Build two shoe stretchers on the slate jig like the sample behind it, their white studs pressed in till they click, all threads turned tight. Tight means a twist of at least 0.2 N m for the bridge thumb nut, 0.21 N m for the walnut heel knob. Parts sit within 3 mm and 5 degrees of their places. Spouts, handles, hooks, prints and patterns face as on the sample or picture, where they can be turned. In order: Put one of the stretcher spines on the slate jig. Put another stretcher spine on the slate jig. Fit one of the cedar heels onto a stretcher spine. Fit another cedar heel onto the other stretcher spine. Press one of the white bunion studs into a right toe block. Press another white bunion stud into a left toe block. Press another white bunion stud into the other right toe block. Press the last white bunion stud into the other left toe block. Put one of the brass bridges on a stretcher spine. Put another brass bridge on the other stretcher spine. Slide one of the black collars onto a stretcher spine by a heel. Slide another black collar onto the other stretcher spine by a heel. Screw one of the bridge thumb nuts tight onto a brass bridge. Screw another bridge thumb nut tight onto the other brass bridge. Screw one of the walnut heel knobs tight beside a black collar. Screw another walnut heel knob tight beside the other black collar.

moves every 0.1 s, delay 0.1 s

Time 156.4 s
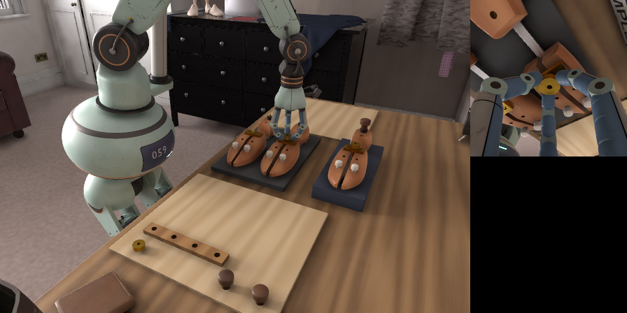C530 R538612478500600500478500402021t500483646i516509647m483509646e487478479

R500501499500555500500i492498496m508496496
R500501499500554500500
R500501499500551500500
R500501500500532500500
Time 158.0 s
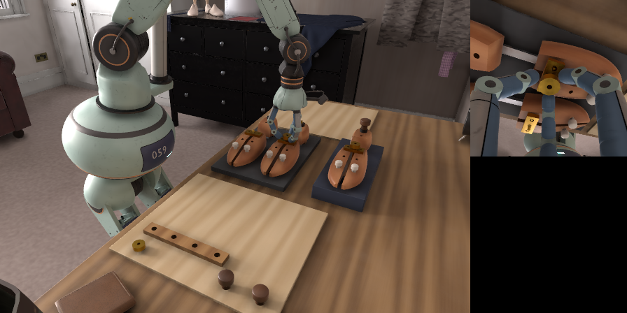C530 R538612478500600500444500417032t500477646i521512646m478512646e487478479

R499500500500449500500
R499500500500449500500
R499500500500449500500
R499500500500449500500
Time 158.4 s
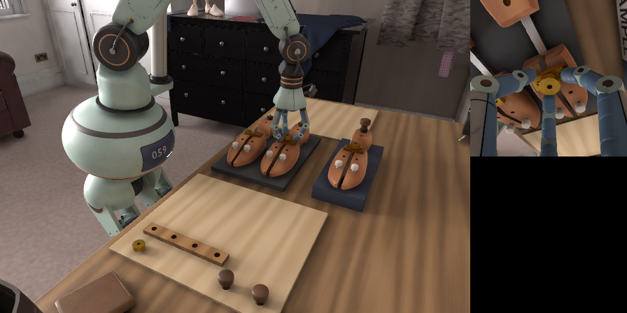C530 R538612478500600500518500402036t500474646i523513646m478513646e487478479

R499500499500448500500
R500500499500449500500
R500500500500450500500
R500500500500449500500
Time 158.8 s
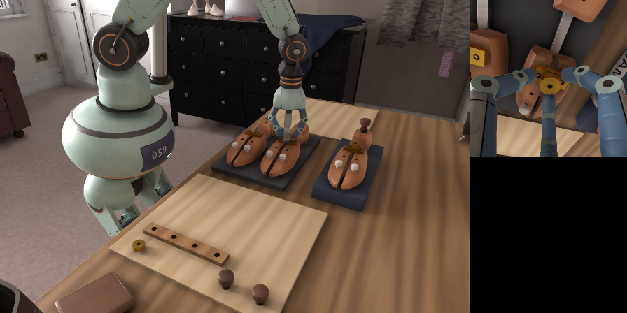C530 R537612478500600500582500443036t500474646i523513646m478513646e486478479

R500500499500449500500
R500500499500449500500
R500500499500449500500
R500500499499449500500
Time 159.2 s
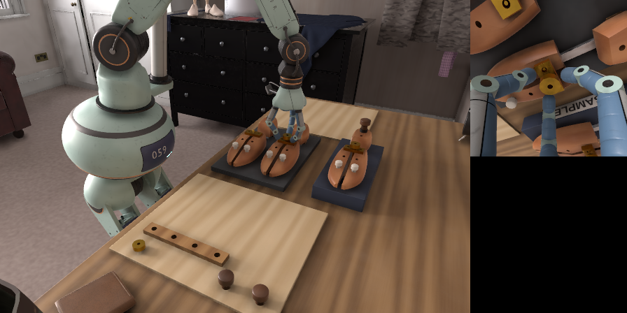C530 R537612478500600500600500508036t500474646i523513646m478513646e486478479

R501500500499448500500
R501500500500449500500
R500500500500449500500
R500500500500450500500
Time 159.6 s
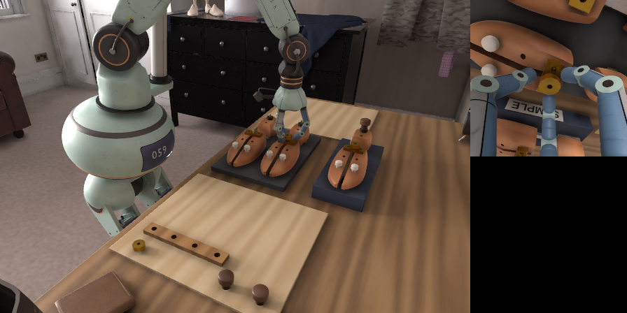C530 R538612478500600500557500582036t500474646i523513646m478513646e486478479

R501500500500449500500
R501500500500449500500
R500500500500448500500
R500500500500449500500
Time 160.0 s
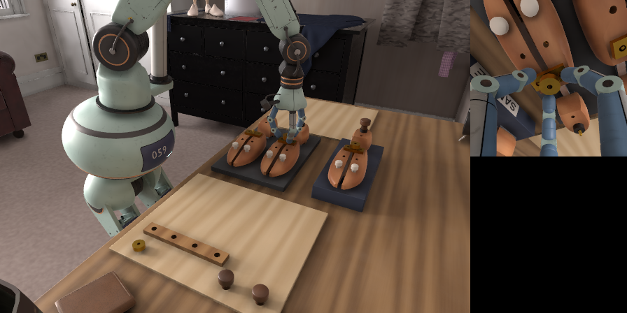C530 R538612478500600500484500599036t500474646i523513646m478513646e486478479

R500500500500449500500
R500500500500449500500
R500500501500448500500
R500500501500453500500
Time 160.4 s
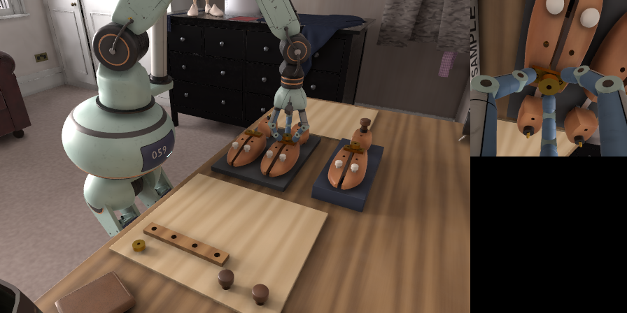C530 R538612478500600500419500558036t500474646i523513646m478513646e487478479

R500500500500470499500
hold
R500500500500499500500
hold
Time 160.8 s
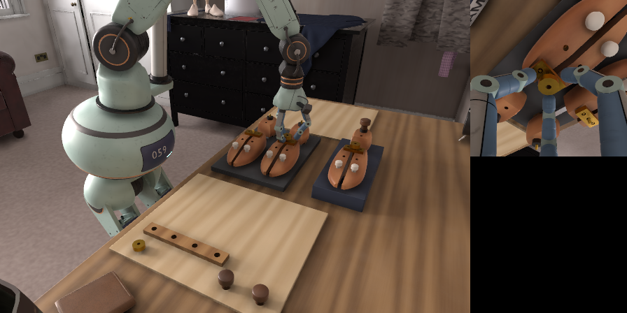C530 R538612478500600500401500517036t500474646i523513646m478513646e486478479

Rt500505500i495498500m504497500
Rt500503500i499500500m501499500
Rt500504499i494497498m505497498
Rt500504500i496498500m504498500
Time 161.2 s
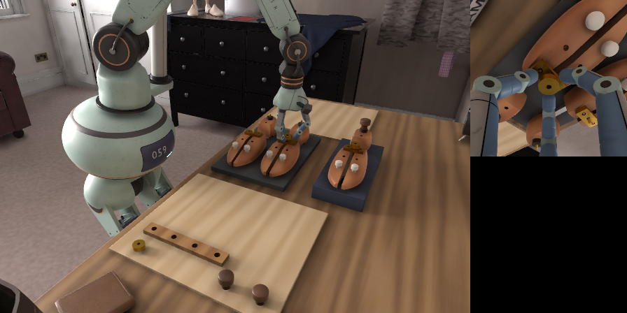C530 R538612478500600500401500517031t500477646i520512646m480512646e487478479

Ri497498501m503498501
Rt500503501i498499501m498501501
Rt500504500i501501500
Rt500501500i497498499m503498499
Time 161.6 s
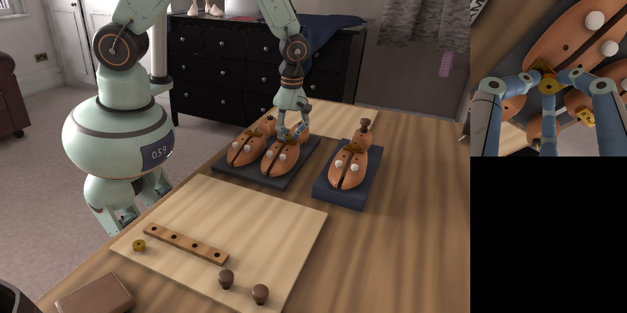C530 R538612478500600500401500517025t500481647i518510647m481511647e487478479

R500500500t500504498i493495497m508495497
Rt500502498i494496498m506496498
R500500500500504500500t500503498m506496498
R500500500500523500500t500505498i494496497
R500500500500543500500i493496497m507496497
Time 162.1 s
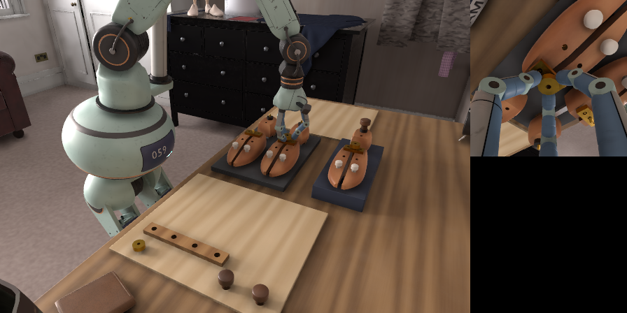C530 R538612478500600500403500524022t500481646i517509647m483510646e487478479

R500500499500553500500
R500500499500554500500t500506497i492496496m507494496
R500500500500555500500i491495495m508493495
R500500500500555500500t500507497i490494495m509492495
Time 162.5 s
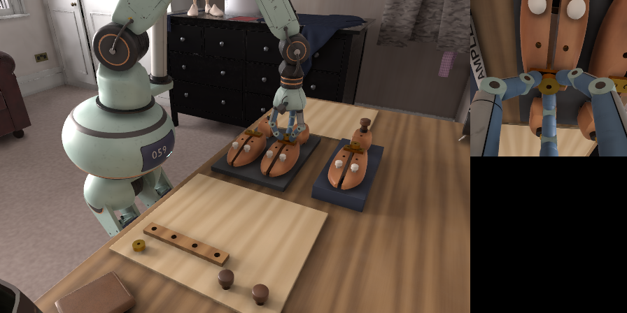C530 R538612478500600500449500586022t500482646i516509646m484510646e486478479

R500500499500554500500
R500500499500554500500i490495495
R500499499500555500500
R500499500500554500500
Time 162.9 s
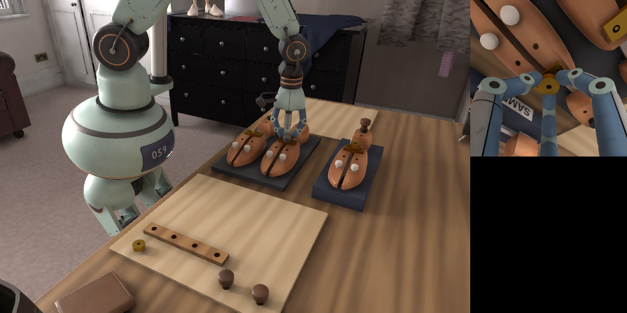C530 R538612478501600500529500596021t500482646i516509646m484510646e486478479

R500500500500555500500
R500500500501554500500
R500500500501554500500
R500500499500555500500
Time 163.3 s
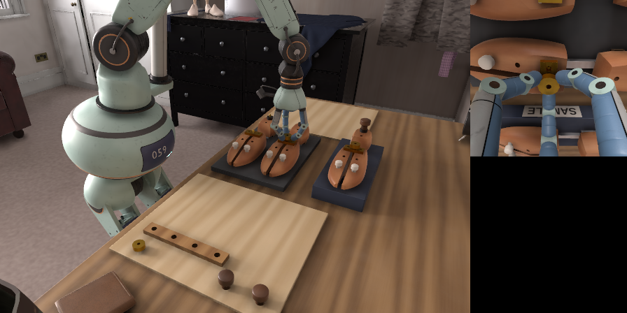C530 R538612478500600500591500543021t500482646i516509646m484510646e487478479

R500499500500554500500
R500499500500556500500
R500500500500554500500m508492495
R500500500500555500500
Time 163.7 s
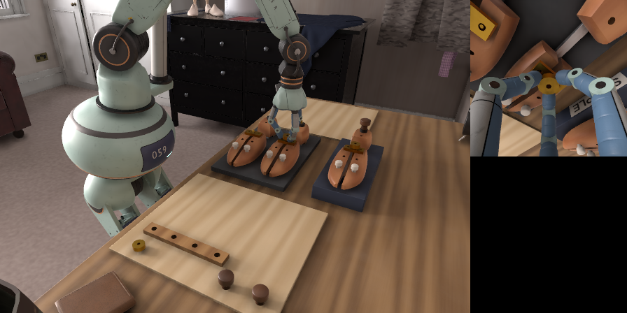C530 R538612478500600500592500462021t500482646i517509646m484510646e487478479

R500500500501555500500
R500500500501555500500
R500499500500554500500
R500499500500555500500
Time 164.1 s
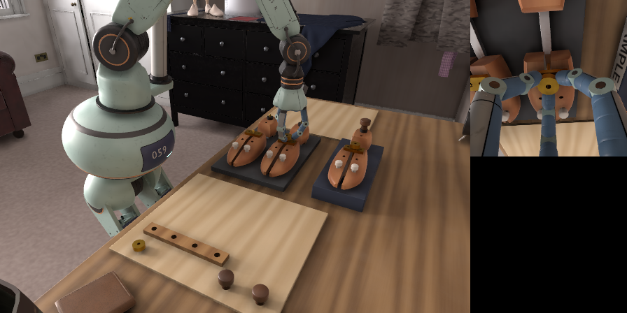C530 R538612478500600500534500406021t500482646i516509646m484509646e487478479

R500500500500555500500
R500500500500555500500
R500499500500554500500
R500499500500554500500
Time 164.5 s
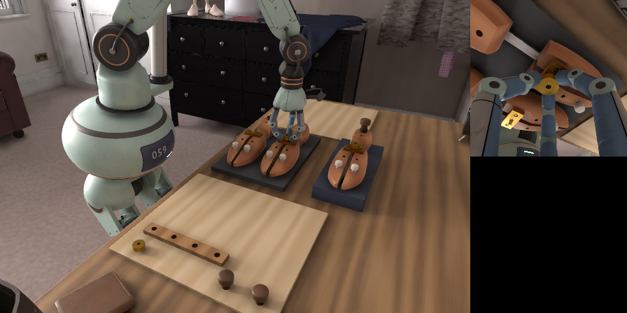C530 R538612478500600500453500412021t500482646i516509646m483509646e487478479

R501500500500555500500i491494496m508491496
R501500500500551500500
R500499500500532500500
hold
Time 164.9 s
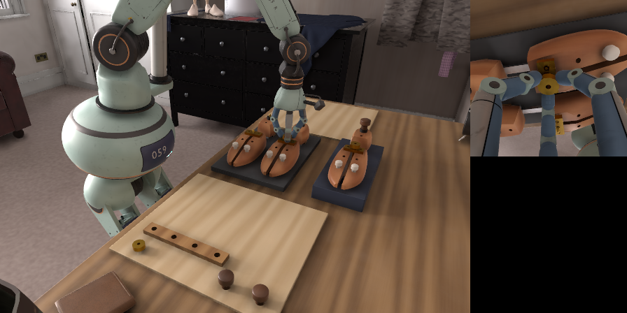C530 R538612478500600500405500469021t500482646i516509646m483509646e487478479

R501500500t500506498i493495496m507493496
R501500500500500500500t500505498i494496497m505494497
Rt500504499i496497498m504495498
R501500500500498500500t500501499i498499499m501498499
R500500500500493500500t500499500i501500500m499500500
